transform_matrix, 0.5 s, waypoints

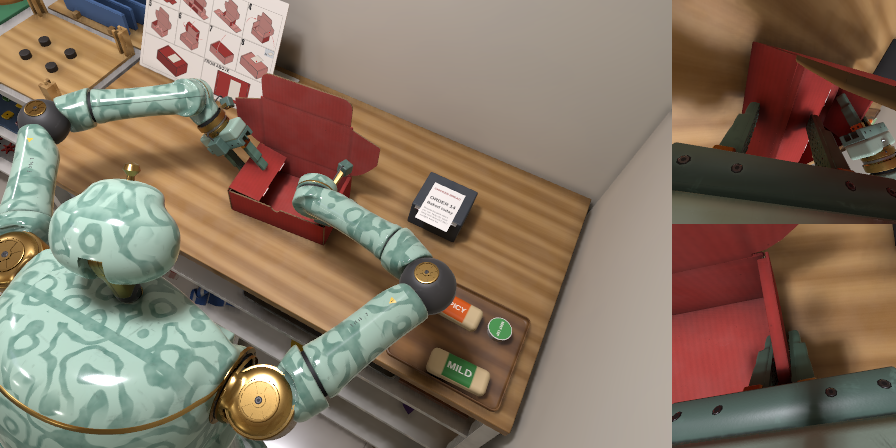R 619 -126 847, 52 -2 -85, 8 -99 8, 13. L 606 95 889, 6 -61 -79, 9 -78 62, 55. Base. Camera -15 -395 1821, 51 22 -83, 46 -89 5
right matrix: 0.848 0.083 0.523 0.619 0.112 -0.993 -0.024 -0.126 0.518 0.079 -0.852 0.847; gripper: 0.013
left matrix: 0.994 0.092 0.064 0.606 0.112 -0.782 -0.614 0.095 -0.006 0.617 -0.787 0.889; gripper: 0.055
base: 0.000 0.000 0.000

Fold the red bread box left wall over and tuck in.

right matrix: 0.841 0.083 0.535 0.620 0.118 -0.993 -0.030 -0.125 0.528 0.088 -0.844 0.841; gripper: 0.010
left matrix: 0.997 0.072 0.009 0.615 0.073 -0.990 -0.119 0.097 0.000 0.119 -0.993 0.870; gripper: 0.032
